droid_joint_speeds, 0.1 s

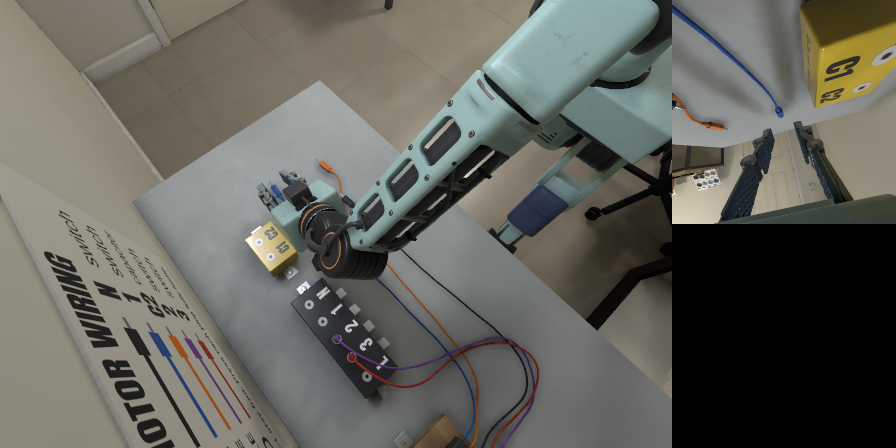R joints -6 61 -10 83 -56 59 -45, 580 -236 54, -6 -82 -57, 100 -7 -1, 38. Torso joints 355. Camera 691 84 620, -24 -31 -92, -76 65 -2

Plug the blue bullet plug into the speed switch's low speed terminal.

[0.01, 0.07, -0.01, -0.04, -0.01, -0.03, 0.03, 0.79, 0.000]
